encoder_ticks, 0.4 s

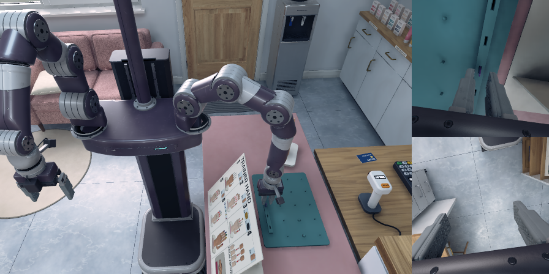R joints 9 -4 27 117 0 40 -9, 342 -230 409, 0 0 -100, 0 100 0, 94. L joints 67 56 42 82 4 0 108, 183 480 62, 0 -1 -100, -1 -100 1, 20. Torso joints 904. Base. Camera 834 220 1105, -71 1 -70, 4 100 -3
2146,2007,2355,3375,2048,2504,1950,94,2811,2691,2524,2984,2097,2045,3277,20,904,0,0,2048

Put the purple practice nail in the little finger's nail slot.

2146,2006,2355,3375,2048,2504,1950,94,2819,2712,2543,2943,2088,2046,3277,20,904,0,0,2048
